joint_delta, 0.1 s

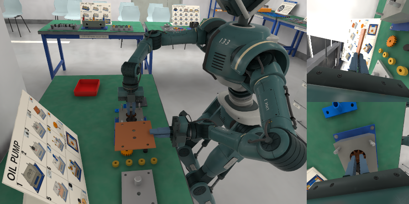R joints 85 5 -97 73 -92 81 -22, 489 30 92, 0 1 -100, -100 0 0, 11. L joints 51 68 -107 132 -56 -79 26, 421 251 144, 100 -1 -1, -1 1 -100, 4. Torso joints 384. Base. Camera 526 830 638, -15 -84 -52, -99 14 4

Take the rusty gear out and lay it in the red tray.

R504501502503502503501489 L497498500497488494503496 B500500500
